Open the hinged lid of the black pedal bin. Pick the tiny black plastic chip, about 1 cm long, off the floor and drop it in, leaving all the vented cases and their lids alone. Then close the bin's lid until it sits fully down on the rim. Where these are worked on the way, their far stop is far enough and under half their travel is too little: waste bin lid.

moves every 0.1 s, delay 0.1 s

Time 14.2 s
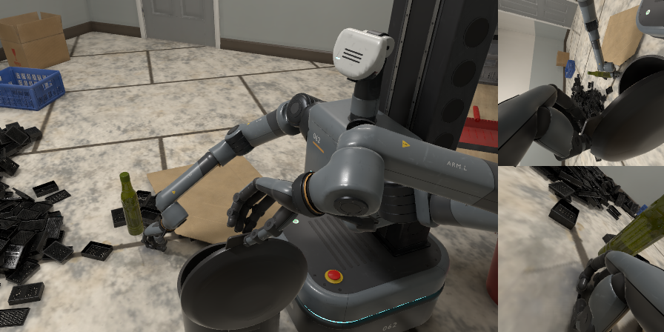C533 R410772519499600500412500548003t517532607i525559609m506544575r487540567e491671549 L500618374437576485530505405011t517466623i525440624m506440624r486440621e620598361

R501501500t500502500i500495500
Rt500503500i500495500
Rt500499500i500499500
Rt500501499i500498498m500500499r500500499
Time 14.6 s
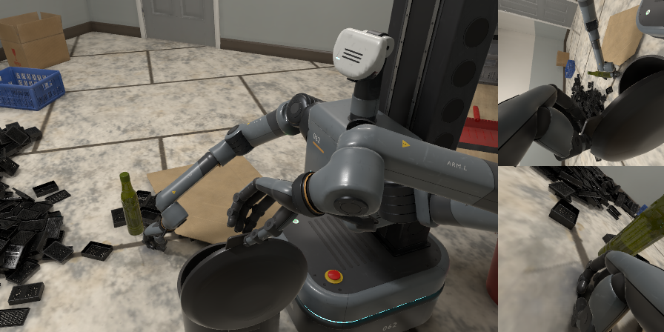C533 R410771519499600500412500548000t517533608i525555609m506544575r487540567e491670549 L500618374437576485530505405011t517466623i525440624m506440624r486440621e620598361

Rt501503498i500497497m500500497r500500497
Ri500497498
Ri500496499m500500497r500500497
Rm500500497r500500497
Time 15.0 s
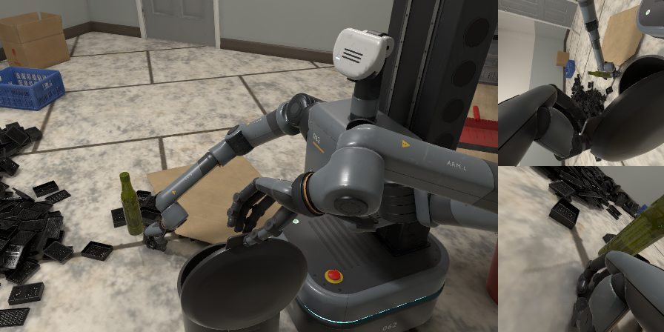C533 R410772519500600500412500548000t517533607i525556609m506544572r487540564e491670549 L500618374437576485530505405011t517466623i525440624m506440624r486440621e620598361

R500502500m500500497r500500497
hold
R501501500m500500497r500500497
hold
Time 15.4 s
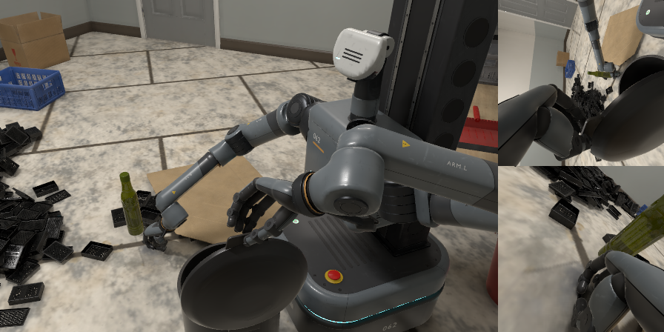C533 R410772519500600500412500548000t517533607i525555609m506544568r487540561e491670549 L500618374437576485529505405011t517466623i525440624m506440624r486440621e620598361

hold
Rm500501498r500501499
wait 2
R500498500
R500494500
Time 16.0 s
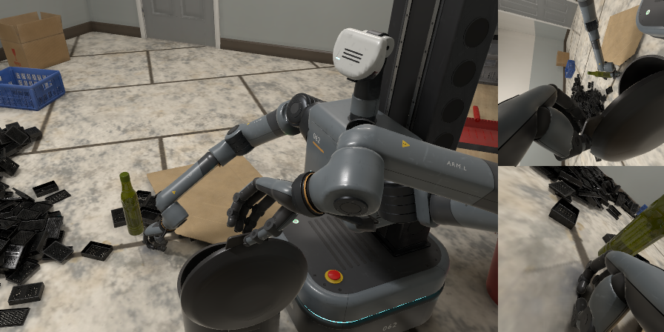C533 R410771519500600500412500548001t517533607i525555609m506545565r487541558e491670549 L500618374437576485529505405011t517466623i525440624m506440624r486440621e620598361

R500488500
R500483500500501500500 L500500500
R500475499
R501467498
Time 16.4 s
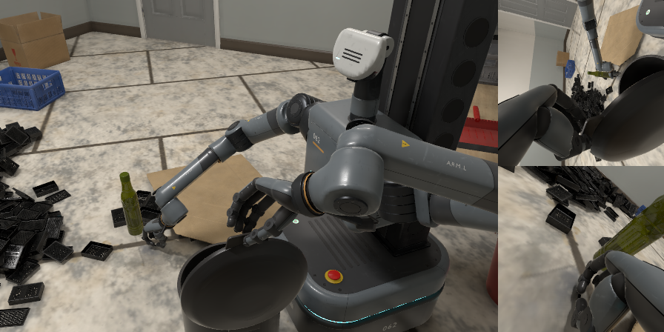C533 R410764519499600500413500549001t517533607i525555609m506545565r487541558e491667553 L499618374437576485530505405011t517466623i525440624m506440624r486440621e620598361

R503457496
R505450492
R507447488500497500500
R509448485500495500500
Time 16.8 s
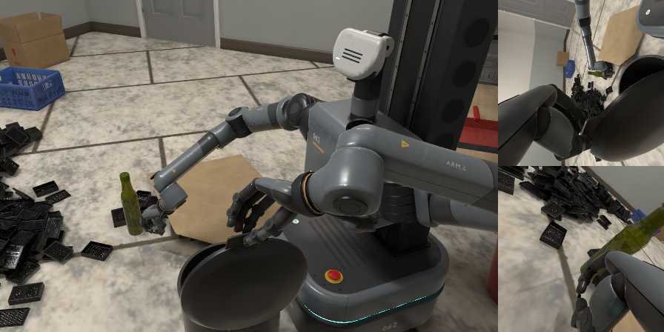C533 R412743515499600500412499547001t517533607i525555609m506545565r487541558e492656562 L499618374437576485529505405011t517466623i525440624m506440624r486440621e620598361

R512450483500494500500e503477515
R514451480500492501500e504479513
R515452477500492501500t500505499i500496498r500501499
R516453475500492501500
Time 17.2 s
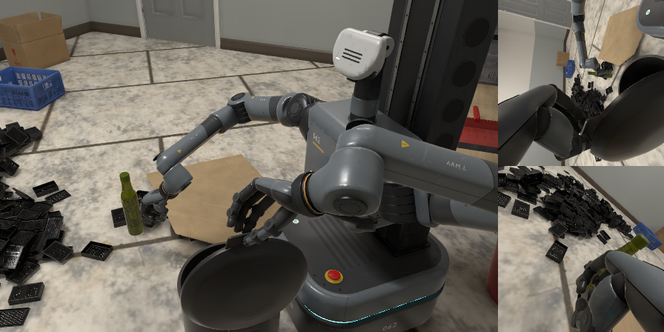C533 R418722507497600500408497538001t517533607i525555609m506545565r487542558e493646568 L499618374437576485529505405011t517467623i525440624m506440624r486440621e620598361

R518456474500492501500
R519457472500492501500
R521458470500492501500
R521459469500492501500
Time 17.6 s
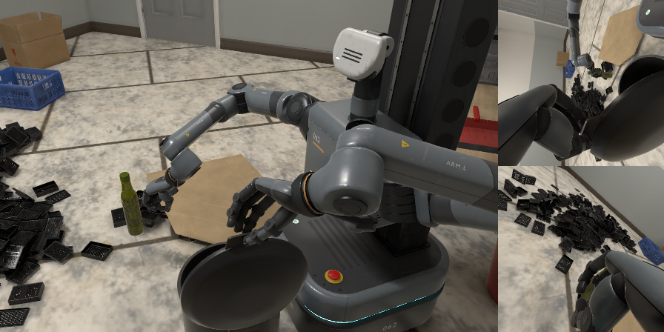C533 R427703495494600499404495526000t517533608i525555609m506545565r487542558e492639569 L499618374437576485530505405011t517466623i525440624m506440624r486440621e620598361

R522462468500492501500
R523464466500492501500
R524465464500491502500
R525468464500491502500
